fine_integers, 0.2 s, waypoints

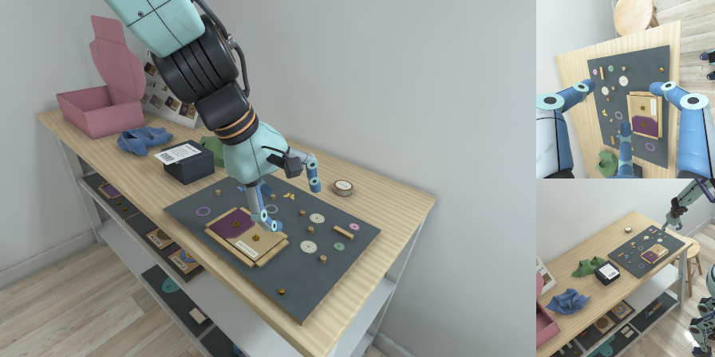R 370 -134 194, 32 -35 -88, -45 76 -47, 83, tips 0 -55 147, 40 23 146, -40 23 146. Base. Camera 3 -250 483, 78 31 -54, 39 -92 3
37028,-13388,19433,-7779,27392,-6460,8279,0,-5536,14676,4025,2311,14629,-4021,2316,14630,0,0,0

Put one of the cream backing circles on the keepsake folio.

39908,-13924,16870,-4619,27756,-3949,6430,0,-4684,14677,2968,1707,13506,-2962,1712,13507,-23,-1,0
